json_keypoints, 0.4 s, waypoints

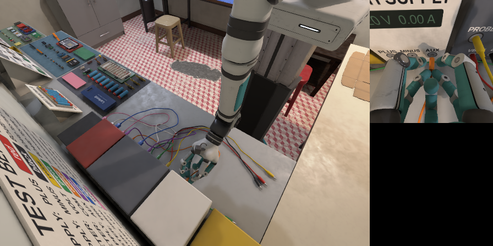R 579 93 51, 80 7 -60, -43 -63 -65, 23, tips 0 -29 147, 27 -9 146, 5 6 147, 12 -17 93, -8 -3 147. Base. Camera 733 250 669, -40 -45 -80, -72 70 -3
{"arm": {"points": [483.3, 84.9, 122.0, 588.7, 106.2, 64.5, 570.2, 79.4, 36.7], "thumb": [0.0, -28.6, 146.6], "index": [27.1, -8.7, 146.4], "middle": [5.4, 6.4, 146.7], "ring": [12.4, -17.3, 93.0], "little": [-7.7, -3.0, 146.5]}, "base": [0.0, 0.0, 0.000]}

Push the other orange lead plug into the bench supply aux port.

{"arm": {"points": [487.4, 84.4, 122.9, 592.3, 105.2, 64.8, 574.6, 79.5, 38.1], "thumb": [0.0, -28.8, 146.7], "index": [27.3, -8.8, 146.4], "middle": [3.7, 5.1, 145.6], "ring": [12.3, -17.3, 93.2], "little": [-2.9, -1.3, 143.5]}}
